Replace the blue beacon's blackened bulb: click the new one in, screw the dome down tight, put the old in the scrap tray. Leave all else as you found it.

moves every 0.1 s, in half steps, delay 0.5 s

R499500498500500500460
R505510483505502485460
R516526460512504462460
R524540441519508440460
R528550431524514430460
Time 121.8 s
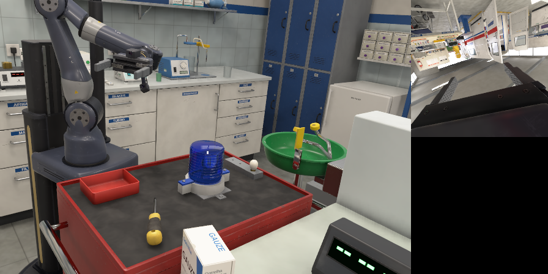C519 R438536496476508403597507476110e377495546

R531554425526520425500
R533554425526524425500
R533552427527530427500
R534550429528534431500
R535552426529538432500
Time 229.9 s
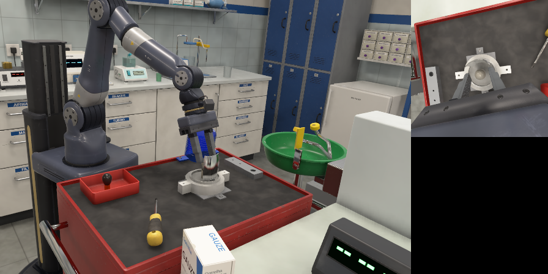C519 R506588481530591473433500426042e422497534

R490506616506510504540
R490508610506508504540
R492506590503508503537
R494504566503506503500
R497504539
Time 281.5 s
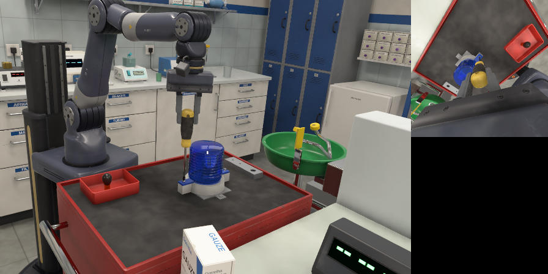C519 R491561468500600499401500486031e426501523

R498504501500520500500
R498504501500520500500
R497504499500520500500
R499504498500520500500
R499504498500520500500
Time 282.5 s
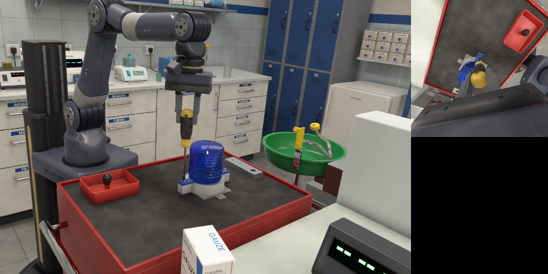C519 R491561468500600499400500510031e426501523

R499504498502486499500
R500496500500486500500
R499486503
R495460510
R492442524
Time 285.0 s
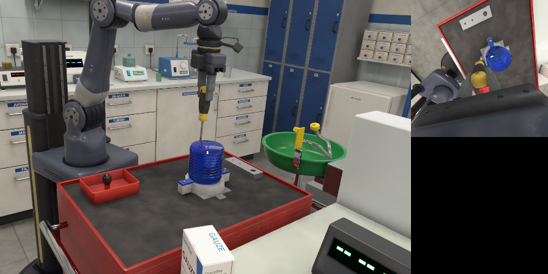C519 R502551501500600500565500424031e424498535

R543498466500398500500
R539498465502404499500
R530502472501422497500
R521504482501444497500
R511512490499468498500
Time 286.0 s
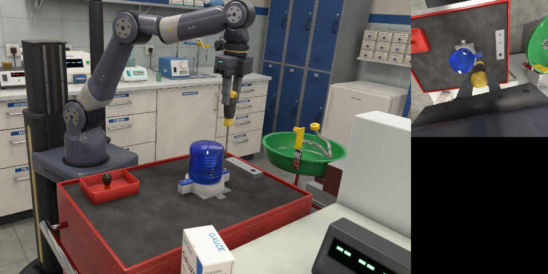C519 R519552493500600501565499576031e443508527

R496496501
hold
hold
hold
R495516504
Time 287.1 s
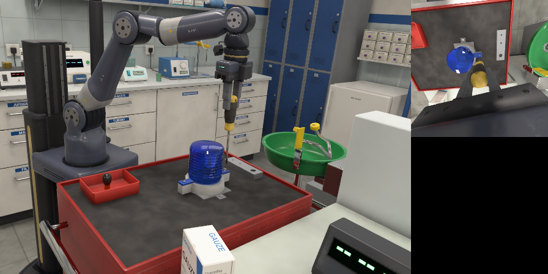C519 R519556493500600501562499578031e443508527

R497502499
R498494501501498502500
R496482501501494502500
R495472504498492501500
R496480501498494501500
R498492501
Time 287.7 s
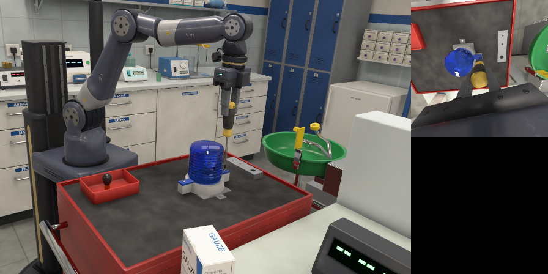C519 R519560494501600500562499578031e442507527

hold
hold
hold
hold
hold
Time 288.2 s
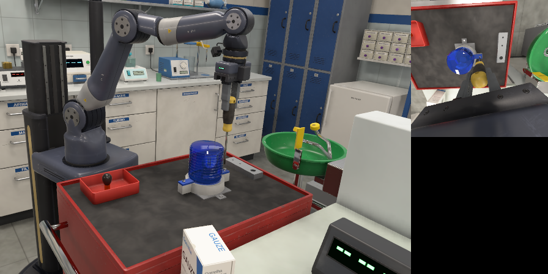C519 R518556494499600500559501581031e442508528

R500510500
R502522499
R502524499
R500516500
R498510501
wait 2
R499502498
R497494499
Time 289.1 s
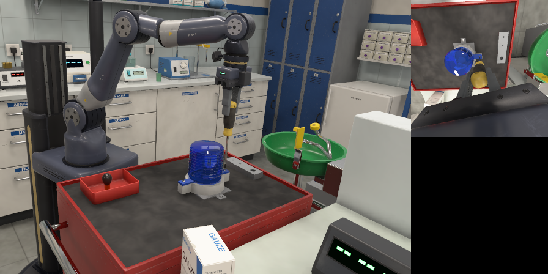C519 R519559494499600500559501581031e442508527

R496482499502500499500
R492474501
R494482500
hold
hold
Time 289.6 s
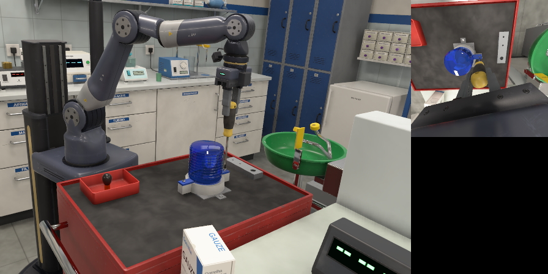C519 R519560494499600500559501581031e443508528

hold
hold
hold
hold
R500508500
R499520498
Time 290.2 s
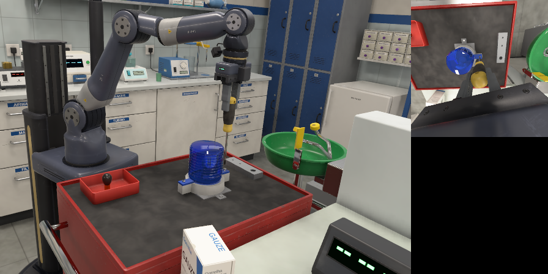C519 R519556494499600500559500581031e442508527

R499522498
R497516499
R498510501
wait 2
R500508500500548500500
R503508501500596500500
R504506501501614502500
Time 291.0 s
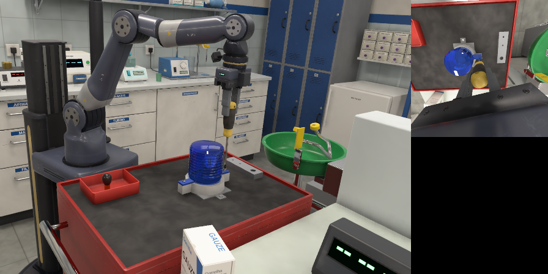C519 R519560494500600500559500581031e442508527

R504504501499614503500
R504504501498616501500
R502504499498616501500
R501504497500614500500
R502504495500614500500
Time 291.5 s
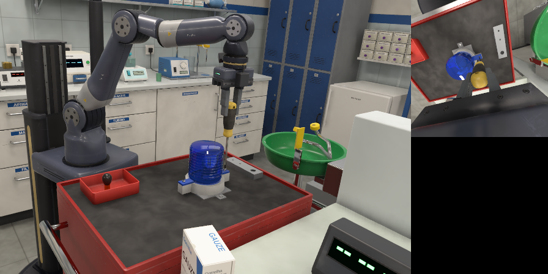C519 R519560494500600500583500556031e442508527

R502504495501616502500
R501504496499616503500
R499504496498614501500
R496504495498614501500
R496504495500616500500
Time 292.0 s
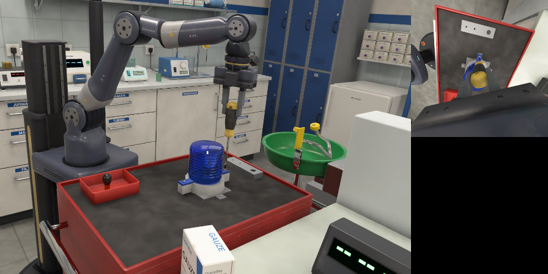C519 R521560494500600500589500454031e443509527

R496504495501616502500
R494504496501616502500
R495504498499616503500
R493504498499614503500
R494504500499614503500
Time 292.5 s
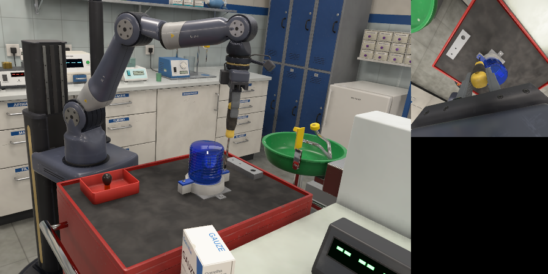C519 R521560492500600500501500400031e444509526

R492504501500616500500
R492504501500614500500
R492504503501616502500
R495504504501608502500
R497496503501568502500
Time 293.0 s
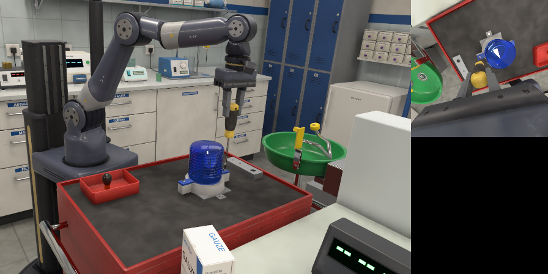C519 R520560491500600500412500452031e444509526

R498488501500516500500
R500488500502456499500
R499492498501410497500
R501498497501392497500
R501498497501388497500
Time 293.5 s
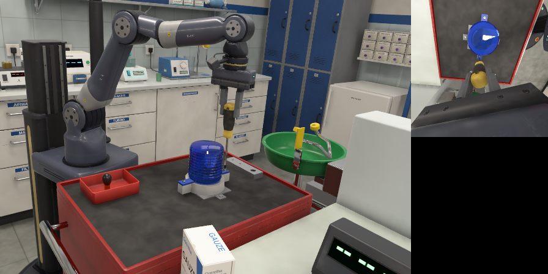C519 R519560492500600500415500553031e442508526

R504498499500386500500
R503498501500388500500
R503498503502386499500
R501498504501384497500
R499498504501384497500
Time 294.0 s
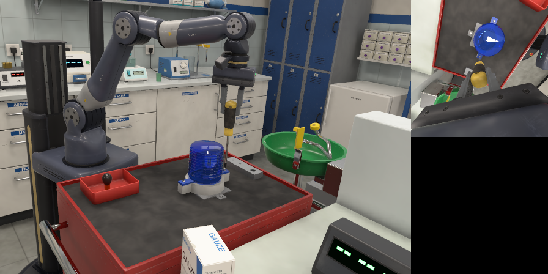C519 R519559492500600501400500509031e443509526

R499498504502386499500
R499498504502388499500
R498498505501384497500
R496498506501386497500
R495498504501386497500
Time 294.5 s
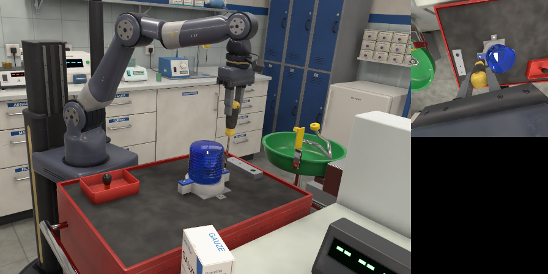C519 R521559492500600500444500417031e444510526

R495498504500388500500
R494498502499386498500
R494498502501386497500
R492496501502388499500
R492498501502386499500
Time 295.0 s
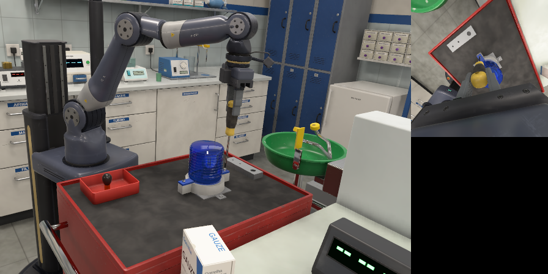C519 R521559493500600501538501407031e444509526

R492498501501384497500
R493498498501386497500
R493498498502396499500
R495508498500436500500
R496514499500476500500
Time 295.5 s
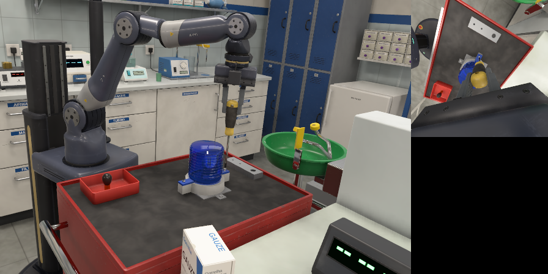C519 R520559494500600500600500499031e443509527

R496510501
hold
hold
R501504502500550500500
R503504501500598500500
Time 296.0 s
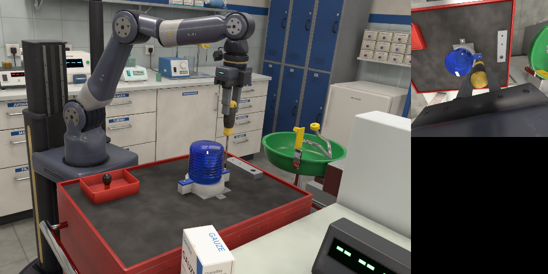C519 R519559494500600500560500580031e442508527

R503504501501614502500
R504504501501614502500
R504504501498618501500
R504504499498618501500
R503504497500616500500
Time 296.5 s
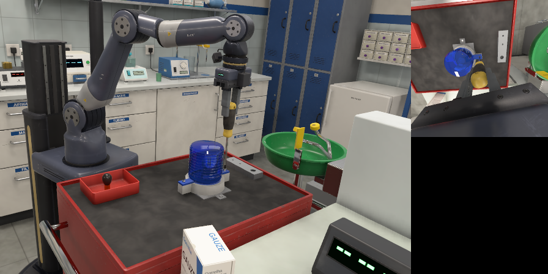C519 R519560494500600500569500572031e442508527

R503504497500616500500
R501504497498616501500
R501504496498618501500
R500504494500614500500
R498504494500614500500
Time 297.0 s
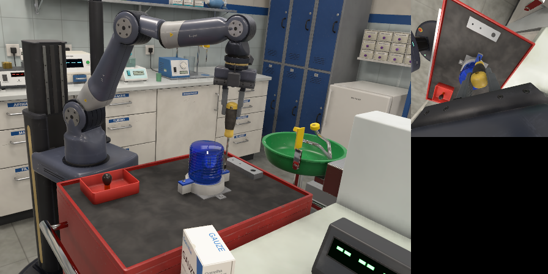C519 R520560494500600500596500474031e443509527

R498504494499616503500
R496504495499616503500
R494504496498618501500
R493504498498616501500
R493504498499618503500
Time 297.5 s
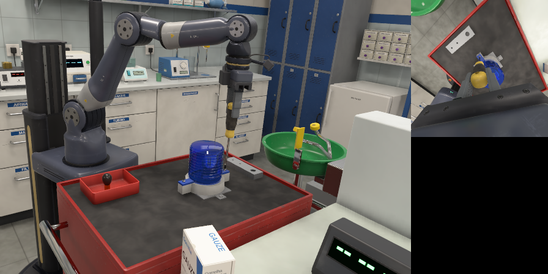C519 R521560493500600500533500406031e444509526

R493504498501618502500
R494504500501616502500
R492504501499616503500
R492504503499614503500
R492504503500608500500
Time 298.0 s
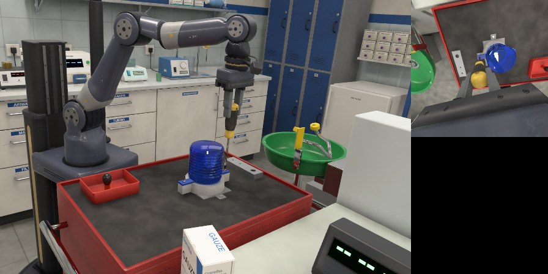C519 R520560492500600500425500434031e444509526

R496496501501568502500
R498488501501518502500
R500488500500458500500
R499492498501410497500
R501498497501390497500
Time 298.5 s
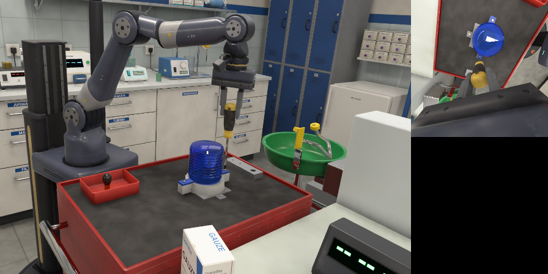C519 R519560492500600500406500535031e443508526

R504498499502386499500
R504498501502386499500
R503498501501386497500
R501498502501386497500
R501498502501386497500
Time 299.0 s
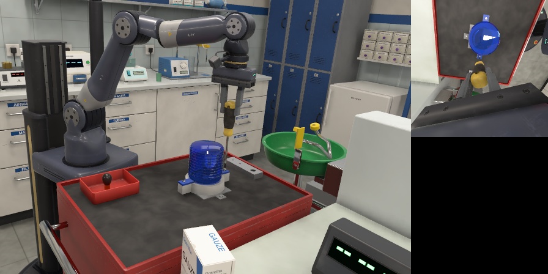C519 R519559492500600501405500531031e443509526

R501498504500386500500
R499498504500388500500
R499498504501388497500
R498498505501388497500
R496498506502386499500
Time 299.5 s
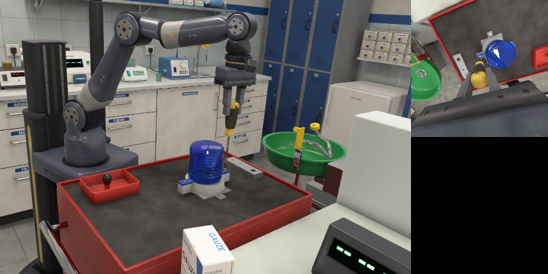C519 R521559492500600501428501430031e444509526

R496498506502384499500
R495498504501386497500
R494498502501386497500
R492498503501388497500
R492498501502386499500
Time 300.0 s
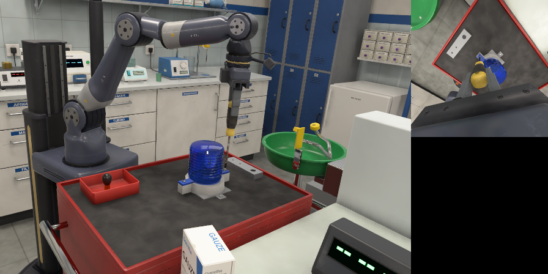C519 R521559493500600500516500401031e444509526

R492496501501386497500
R494498500501386497500
R493498498499386498500
R493500498500392500500
R494506500502434499500
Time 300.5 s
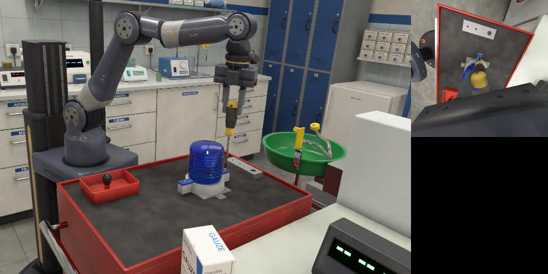C519 R520559494500600501598500478031e443509527

R496514499502476499500
hold
R498504501
hold
hold
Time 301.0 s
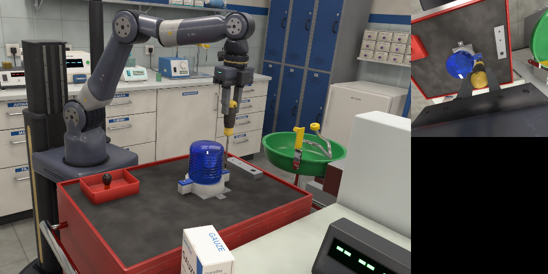C519 R519559494500600500567500574031e442508527

R501504502500548500500
R503504503500596500500
R503504501499614503500
R504504501501618502500
R504504499500616500500
R504504499498616501500
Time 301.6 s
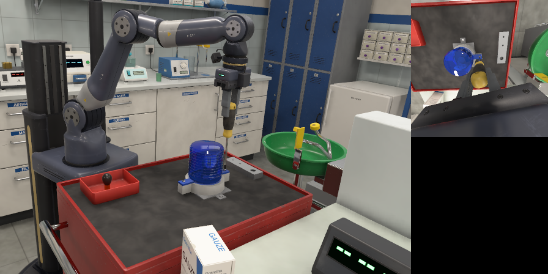C519 R519560494500600500562500578031e442508527

R504504499499616503500
R503504497500616500500
R501504496500616500500
R501504496500616500500
R498504494499618503500
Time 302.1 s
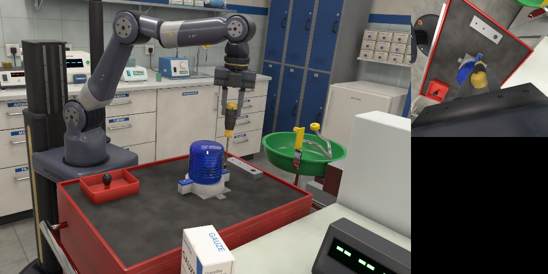C519 R520560494500600500599500484031e443508527

R498504494499616503500
R496504495500614500500
R494504496498614501500
R495504498499618503500
R495504498501618502500
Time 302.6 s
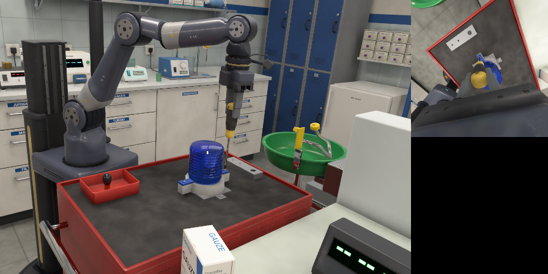C519 R521560493500600500543500410031e444509527

R493504498501616502500
R493504498501614502500
R494504500501616502500
R492504503499618503500
R493504505499618503500
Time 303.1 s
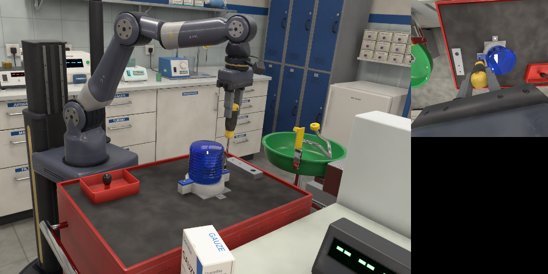C519 R521560492500600500441500419031e444509526

R494502502500608500500
R496496501500568500500
R498488501500516500500
R500488500502458499500
R501494497502410499500
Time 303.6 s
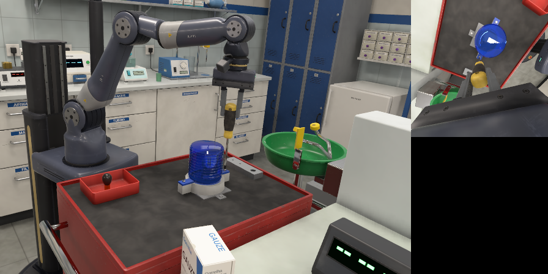C519 R519560492500600500403500525031e443509526

R501498497502390499500
R502496499501388497500
R502498499501386497500
R502498499501388497500
R503498501502388499500
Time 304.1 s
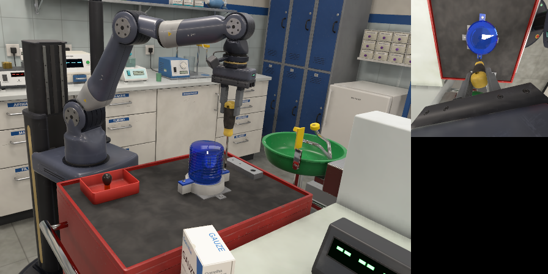C519 R519559492500600501408500540031e443508526

R501498504500386500500
R501498504499388498500
R499498504501384497500
R498498505502386499500
R498498505502388499500
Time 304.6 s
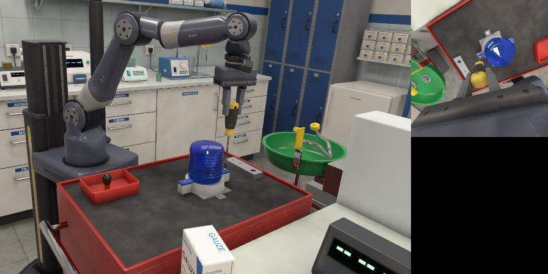C519 R520559491500600501421501439031e444509526

R498498505501388497500
R496498506501386497500
R495498504501384497500
R494498502502386499500
R492498503502388499500
